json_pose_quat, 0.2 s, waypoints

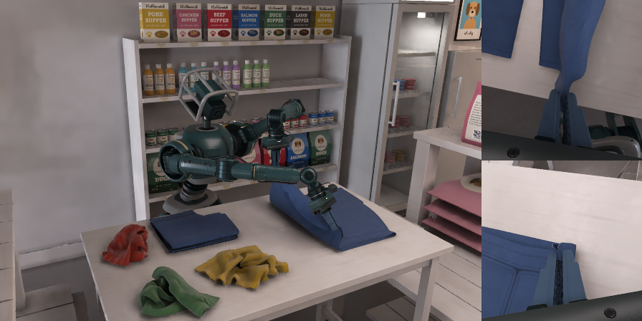R 741 -105 988, 59 0 -81, -1 -100 0, 5. L 362 71 1102, 0 1 -100, -43 -90 -1, 6. Base. Camera 1317 -1430 1723, -57 75 -33, 79 61 1
{"right": {"position": [0.741, -0.105, 0.988], "rotation": [0.001, 0.951, -0.004, 0.310], "gripper": 0.005}, "left": {"position": [0.362, 0.071, 1.102], "rotation": [0.003, -0.976, 0.220, -0.001], "gripper": 0.006}, "base": [0.000, 0.000, 0.000]}

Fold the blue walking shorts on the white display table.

{"right": {"position": [0.741, -0.104, 0.988], "rotation": [0.002, 0.951, -0.004, 0.310], "gripper": 0.000}, "left": {"position": [0.362, 0.072, 1.102], "rotation": [0.002, -0.976, 0.219, -0.001], "gripper": 0.000}, "base": [0.013, 0.026, 0.000]}
